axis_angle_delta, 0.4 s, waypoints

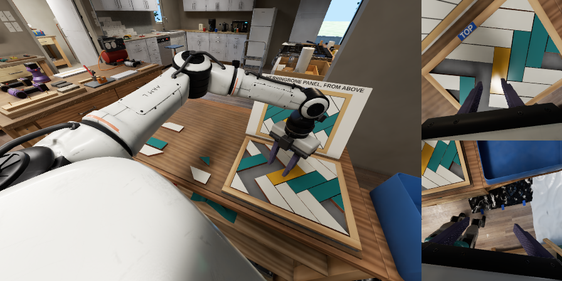R 345 -293 252, 0 0 -100, 0 -100 0, 128. L 538 121 66, 1 0 -100, -18 -98 0, 53. Base. Head 46 42. Camera 128 60 494, 52 53 -67, 72 -70 0

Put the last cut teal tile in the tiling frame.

right position: 0.0 0.1 0.0; rotation: -0.96 -0.28 0.03 0.1
left position: -5.1 9.1 1.0; rotation: -0.01 0.01 1.00 39.0; gripper: 4.3
base: 0.0 0.0 0.0
head: -0.3 0.0
